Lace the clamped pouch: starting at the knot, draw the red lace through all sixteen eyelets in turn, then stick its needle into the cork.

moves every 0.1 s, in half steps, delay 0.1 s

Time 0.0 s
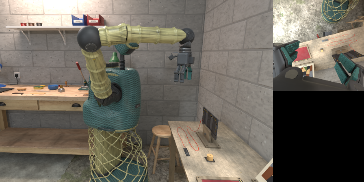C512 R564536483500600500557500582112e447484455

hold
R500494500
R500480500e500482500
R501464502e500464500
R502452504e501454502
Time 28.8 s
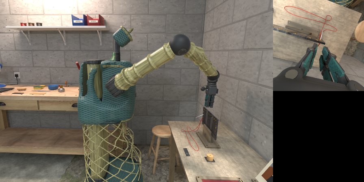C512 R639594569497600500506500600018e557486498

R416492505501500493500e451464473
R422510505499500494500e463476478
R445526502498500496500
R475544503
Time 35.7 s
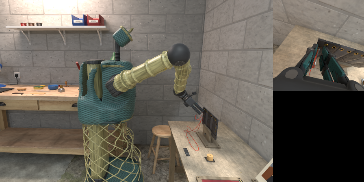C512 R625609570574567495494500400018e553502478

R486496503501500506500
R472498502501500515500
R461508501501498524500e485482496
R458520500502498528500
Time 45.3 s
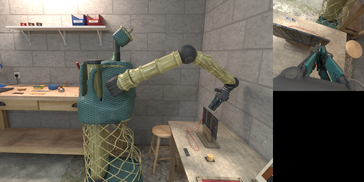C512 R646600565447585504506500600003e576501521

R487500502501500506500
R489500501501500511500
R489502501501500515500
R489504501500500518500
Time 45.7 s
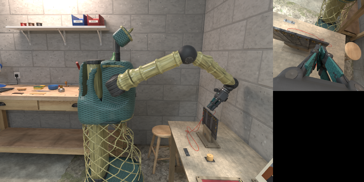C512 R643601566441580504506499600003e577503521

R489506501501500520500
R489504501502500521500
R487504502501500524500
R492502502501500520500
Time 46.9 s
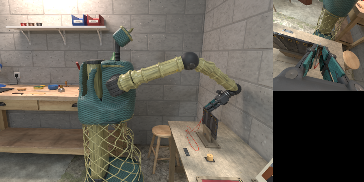C512 R640602566426567505506500600018e582512524

R507498501500500496500
R516496501500500491500e499498498
R529502499498500483500e497496499
R540516496497500475500e496492500
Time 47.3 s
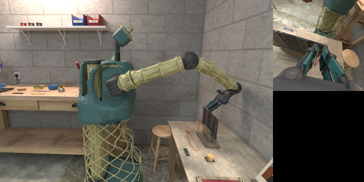C512 R644602566431572504506500600018e582511524

R541526498497500470500
R535532499499500470500
R520532499498500479500
R502528499499500489500
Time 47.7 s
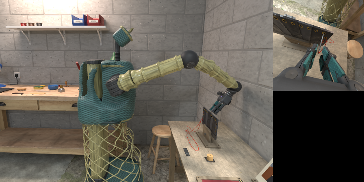C512 R651608565446584503506500600018e581509524

R494522501
hold
hold
hold
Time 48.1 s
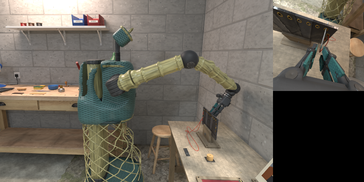C512 R651611565447585503506500600018e581509524

R499498503500498500500
R499498503500496500482
hold
hold
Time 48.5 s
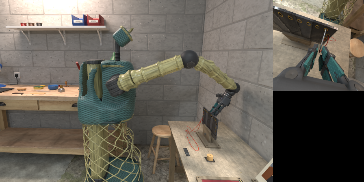C512 R651611565447585502504500600003e581509524

hold
R501498502500500496500
R499488503500500482500
R496474500499500467500
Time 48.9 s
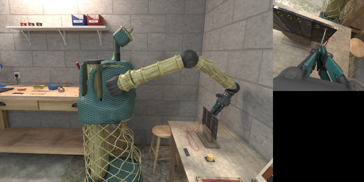C512 R651610566452588502504500600003e579506523

R487466500498502459500e443414461
R479466502497502457500
R471474501499502461500
R467480501499502465500
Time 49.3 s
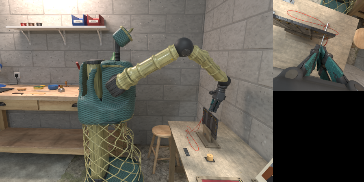C512 R647604566481598501505500600003e566487516

R467486501500500473500
R471490501500500482500
R483496502
R492498502499500498500
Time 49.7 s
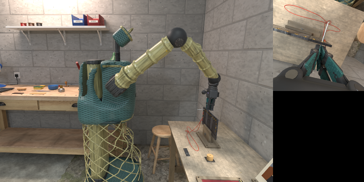C512 R641602566496600501506500600003e558477514

hold
R498500501500500500512
hold
hold
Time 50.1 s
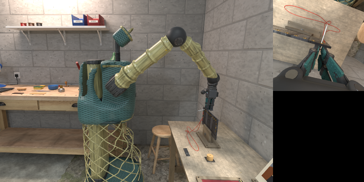C512 R640602566496600500506500600018e557477514

hold
R500496500
R504476500e495498494
R506456499e488490493
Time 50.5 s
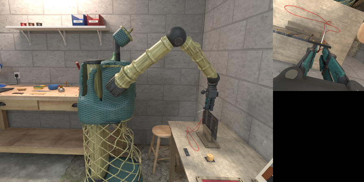C512 R641600566496600500506500600018e557476513

R482456500499500503500e478480491
R451466504501500506500
R424482504500500509500
R415498504501500511500
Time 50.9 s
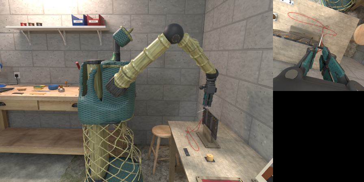C512 R631592566492600500506500600018e550471511

R437520504500500509500e488494488
R472538502e511512495
R498546501
R509542500501500502500
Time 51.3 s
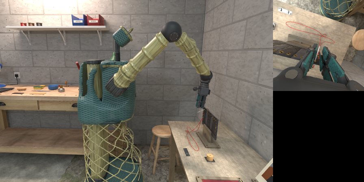C512 R623599566489599500506500600018e551471510

R506522499
R500506500
R498500501
hold
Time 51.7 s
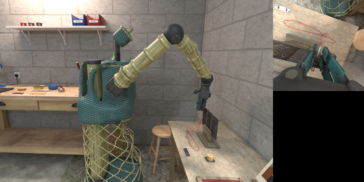C512 R624602566488599501506500600018e552473510

R500500500500500500490
R504500500
R507500501
R505500502498500501500
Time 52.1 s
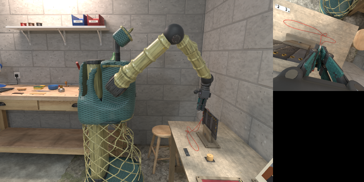C512 R625602566488599501506500600006e553474510

R505500502
hold
hold
R500498500500500500494
hold
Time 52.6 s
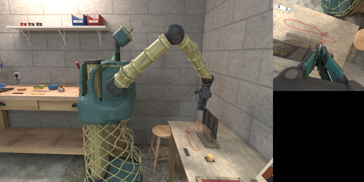C512 R626602566488599500506501600006e554474511

hold
hold
R498500501
R496500500501500506500
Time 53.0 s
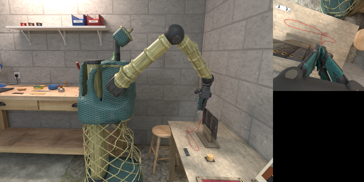C512 R626602566488599500506501600003e554474511

R488500499501500515500
R474500502502500526500
R463502502502500528500
R466500503502500521500
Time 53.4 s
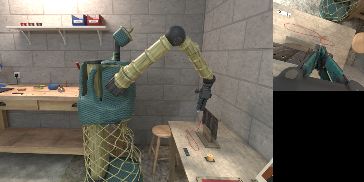C512 R622603566474597501506500600003e556477510

R471496505501502515500e505512491
R463492507502504517500
R453490508501504520500
R446488508502504521500
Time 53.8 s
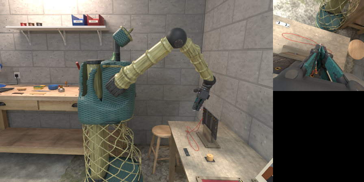C512 R614602567462592503508500600003e556479508

R442488513502506521500
R439492516502508517500e491498486
R440496518501510511500e486492485
R439496521500510504500e481486489
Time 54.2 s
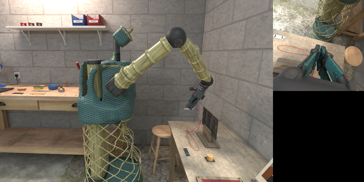C512 R601600571450586506513500599003e554478506

R438496524501510502500
R434498523501508502500
R426500523501508502500
R417500522e474478493
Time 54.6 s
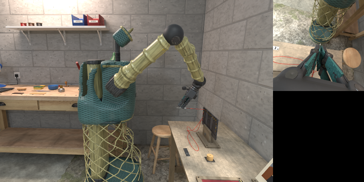C512 R587599575450586510519500598003e549473505

R412498521e473478491
R408498521e473476495
R408498521e472478498
R412498521e476480501
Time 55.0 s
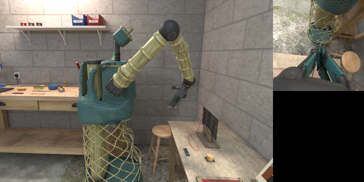C512 R567600580450586511521500598003e543467504

R424498517e480482501
R442500513e487488502
R461500508e491494500
R481500502e496498500
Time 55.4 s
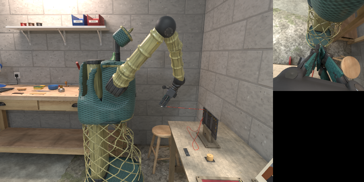C512 R552599584450586511521500598003e539464505

R494500501e499500498
Re502502499
hold
hold
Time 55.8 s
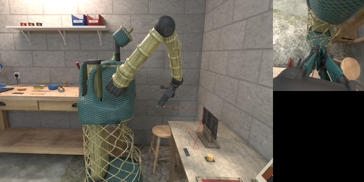C512 R551600584449586511521500598003e539464505

B497500500
B493500500
B488500501
B482500501
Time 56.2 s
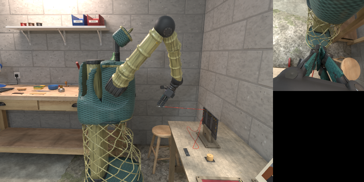C512 R549600584449586511521500598003e536464505

B477500500
B473500500
B468500500
B463500500
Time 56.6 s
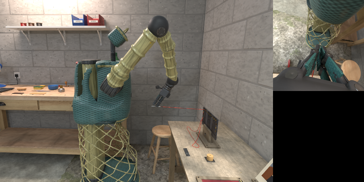C512 R538600584449586511521500598003e524464506

B458500500
B454500500
B450500500
B446500500
